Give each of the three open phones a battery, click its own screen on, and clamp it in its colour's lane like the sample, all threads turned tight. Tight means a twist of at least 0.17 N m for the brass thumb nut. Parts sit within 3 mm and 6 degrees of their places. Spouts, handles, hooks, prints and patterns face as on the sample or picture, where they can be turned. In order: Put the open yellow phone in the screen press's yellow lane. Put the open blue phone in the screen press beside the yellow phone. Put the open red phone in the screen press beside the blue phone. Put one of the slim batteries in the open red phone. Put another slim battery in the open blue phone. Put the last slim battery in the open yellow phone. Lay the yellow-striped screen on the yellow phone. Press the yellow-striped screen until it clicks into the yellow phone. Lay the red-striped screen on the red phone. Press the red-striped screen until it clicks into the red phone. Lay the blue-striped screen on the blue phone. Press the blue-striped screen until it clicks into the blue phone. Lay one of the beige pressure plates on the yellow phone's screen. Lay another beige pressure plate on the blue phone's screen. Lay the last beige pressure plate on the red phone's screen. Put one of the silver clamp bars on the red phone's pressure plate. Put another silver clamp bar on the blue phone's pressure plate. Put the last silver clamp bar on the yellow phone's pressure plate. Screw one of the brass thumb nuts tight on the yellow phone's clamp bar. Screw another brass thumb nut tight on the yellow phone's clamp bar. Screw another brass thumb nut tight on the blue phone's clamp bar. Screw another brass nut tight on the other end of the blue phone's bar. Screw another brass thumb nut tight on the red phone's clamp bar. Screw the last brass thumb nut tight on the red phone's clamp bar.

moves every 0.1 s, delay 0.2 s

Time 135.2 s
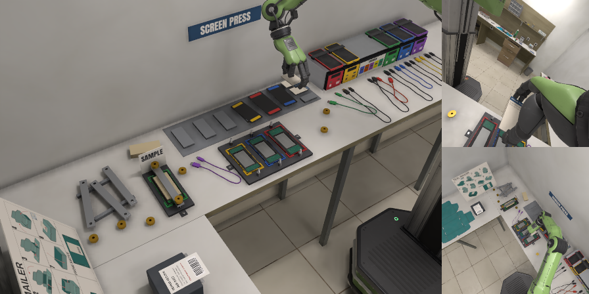C545 R557713538504600497550496413073t514502624i524590625m506591625r490541559e598626565

R500504500e500505500
R500509500e500510500
R500514500e500515500
R500518500e500518500
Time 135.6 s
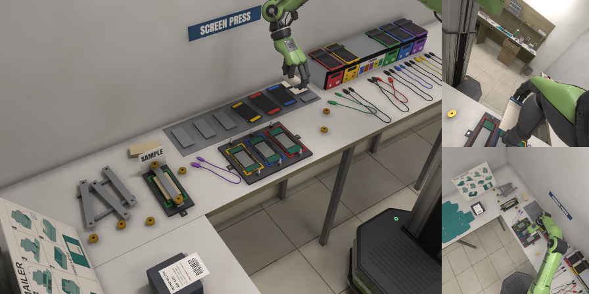C545 R557714538504600497549496413073t515502624i524590625m506591625r490541559e598627565

R500522500e500521500
R500526500e500523500
R500525499e500523500
R499522499e500521500
